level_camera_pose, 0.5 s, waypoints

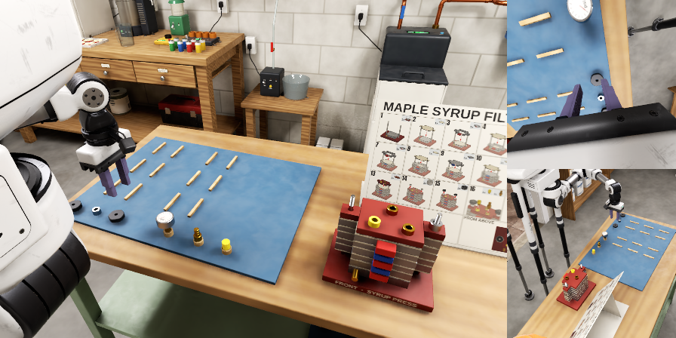R -324 451 601, -1 100 0, -37 0 -93, 36. Base. Camera 567, -2 57 82, 100 3 0
R419613400499600500463500407036 B500500500

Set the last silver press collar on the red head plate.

R397622406499600500463500407036
